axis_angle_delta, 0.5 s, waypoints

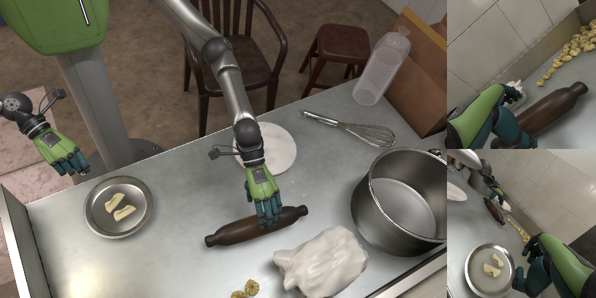R 473 -65 163, 32 17 -93, 81 46 36, 13, tips 17 27 106, 17 67 107, 6 43 74, -10 40 66, -22 39 60. L 727 345 91, 32 -2 -95, -94 7 -32, 86, tips 15 4 124, 21 -97 126, 4 -97 125, -12 -98 122, -28 -98 105. Camera 1025 75 978, -49 25 -83, 38 92 5

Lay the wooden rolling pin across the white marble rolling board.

right position: 0.0 0.0 0.0; gripper: 1.3; thumb: 0.0 0.0 0.0; index: 0.0 0.0 0.0; middle: 0.0 0.0 0.0; ring: 0.0 0.0 0.0; little: 0.0 0.0 -0.1
left position: 1.2 -0.2 -2.3; rotation: -0.07 -0.04 1.00 1.4; gripper: 8.6; thumb: 0.0 0.0 0.0; middle: 0.0 0.0 0.0; ring: 0.0 0.0 0.0
